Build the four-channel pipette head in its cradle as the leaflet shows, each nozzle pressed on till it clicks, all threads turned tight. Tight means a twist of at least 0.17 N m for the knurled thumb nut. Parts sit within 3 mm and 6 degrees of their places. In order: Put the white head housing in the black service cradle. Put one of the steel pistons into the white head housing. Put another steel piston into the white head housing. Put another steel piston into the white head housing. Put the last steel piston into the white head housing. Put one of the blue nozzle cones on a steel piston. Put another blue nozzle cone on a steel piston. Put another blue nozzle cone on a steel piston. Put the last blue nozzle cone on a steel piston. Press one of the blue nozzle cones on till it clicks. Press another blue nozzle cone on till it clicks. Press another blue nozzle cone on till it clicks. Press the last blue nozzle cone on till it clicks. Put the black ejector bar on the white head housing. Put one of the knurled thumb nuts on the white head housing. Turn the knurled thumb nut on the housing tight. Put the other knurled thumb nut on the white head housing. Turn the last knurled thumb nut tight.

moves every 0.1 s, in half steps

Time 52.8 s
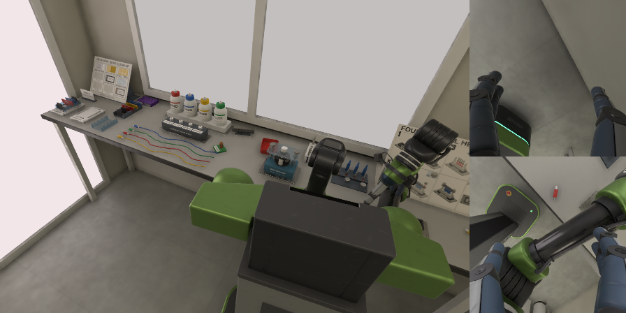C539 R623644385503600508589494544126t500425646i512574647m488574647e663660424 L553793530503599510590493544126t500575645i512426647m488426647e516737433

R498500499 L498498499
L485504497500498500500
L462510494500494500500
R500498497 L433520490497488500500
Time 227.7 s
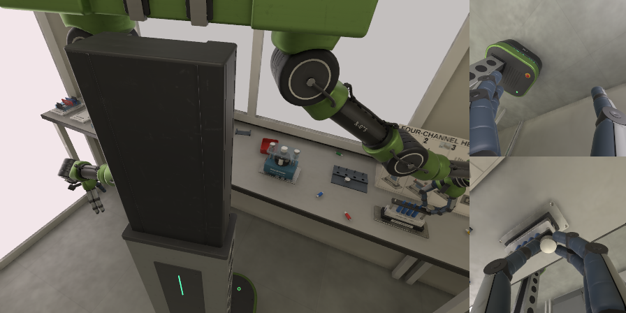C539 R689672401500600500556500417017t500481645i512516647m488517646e615597383 L354724445523597492470515594126t500575645i512426647m488426647e422637404

R498498499498590499500t500517493i500487495m500488496
R498498499500622497500
R498498499501632498500
R498498499501634498500
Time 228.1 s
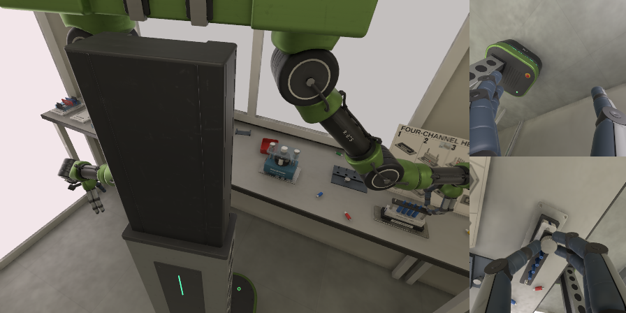C539 R689672401500600499498499400015t500483645i512515646m488516646e603611382 L354724445523597492470515594126t500575645i512426647m488426647e422637404

R498498499501634498500
R498498499501634498500
R498498499501626498500
R498496499501588498500
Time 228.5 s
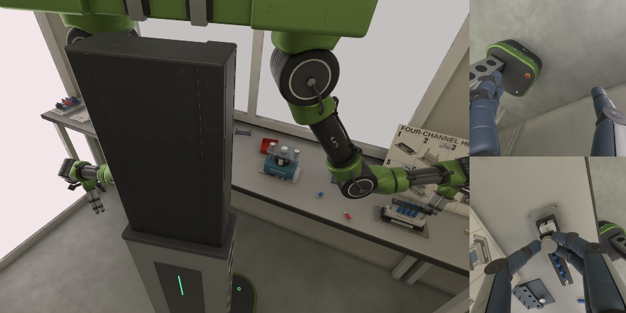C539 R689672400499600500427499432015t500483645i512515646m488516646e591621383 L354724445523597492470515594126t500575645i512426647m488426647e422637404

R499496502501546498500
hold
hold
hold
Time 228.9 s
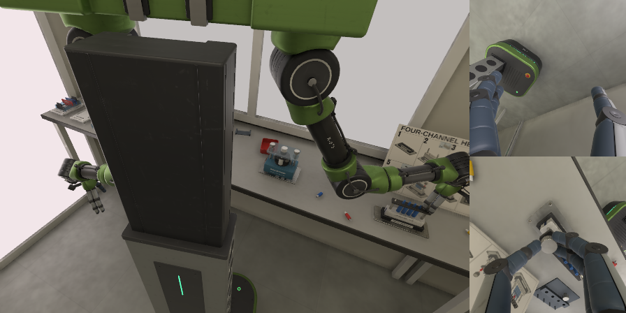C539 R689672401500600500414500448015t500483645i512515646m488516646e589622384 L354724445523597492470515594126t500575645i512426647m488426647e422637404

hold
hold
R497496498
R494496498
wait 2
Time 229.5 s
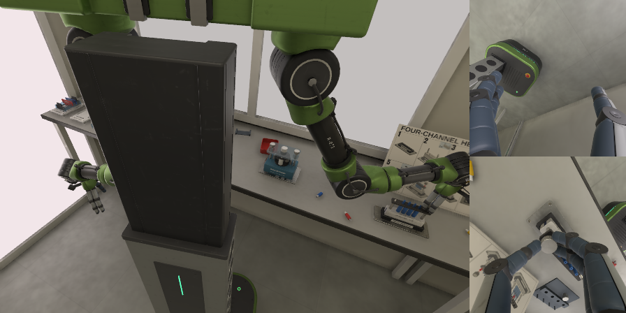C539 R689672401500600500415500448015t500483645i512515646m488516646e588622384 L354724445523597492470515594126t500575645i512426647m488426647e422637404

hold
R498496499500498500500t500511496i500491497m500491497
R498496499500488500500t500504499i500497499m500497499
R497496498500450500500t500499500i500501500m500501500
R496496499500408500500t500498500i500502500m500502500
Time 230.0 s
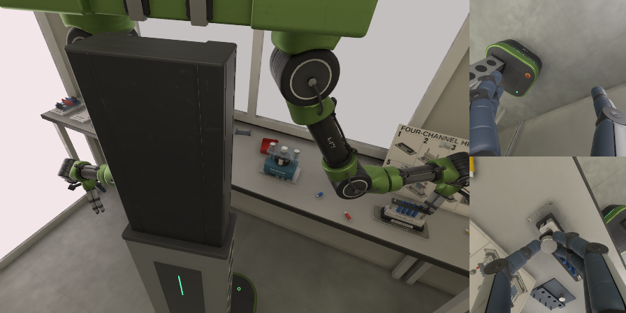C539 R689672401500600500420499440017t500482645i512516647m488516646e589622384 L354724445523597492470515594126t500575645i512426647m488426647e422637404

R496496499500378500500t500497500i500503500m500504500
R497496500501366498500i500503500
R498496499501362498500
R498496499503362500500i500503500m500502500
